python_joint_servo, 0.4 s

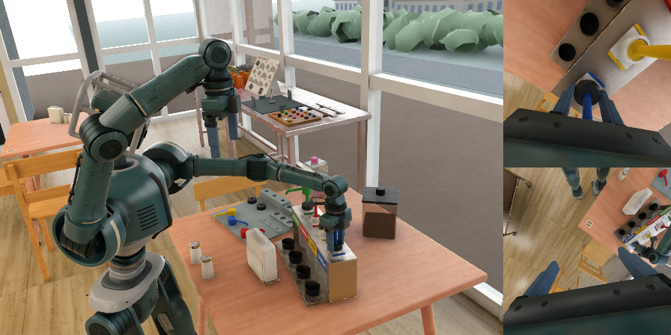R joints 154 7 -125 52 -27 115 -141, 406 -94 1466, 0 0 -100, 0 100 0, 110. L joints 81 24 -80 49 80 -90 -5, 618 229 1003, -1 0 -100, 50 86 0, 44. Torso joints 481. Base. Camera 788 -996 1804, -31 87 -38, 95 30 -8
right.servo_j([2.696, 0.125, -2.184, 0.911, -0.479, 2.009, -2.467])
right.gripper.move(0.110)
left.servo_j([1.421, 0.417, -1.399, 0.861, 1.396, -1.570, -0.095])
left.gripper.move(0.044)
torso.move(0.481)
base.move(0.000, 0.000, 0.000)

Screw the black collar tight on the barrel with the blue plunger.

right.servo_j([2.695, 0.122, -2.184, 0.906, -0.478, 2.012, -2.468])
left.servo_j([1.436, 0.417, -1.438, 0.853, 1.428, -1.557, -0.962])
left.gripper.move(0.042)
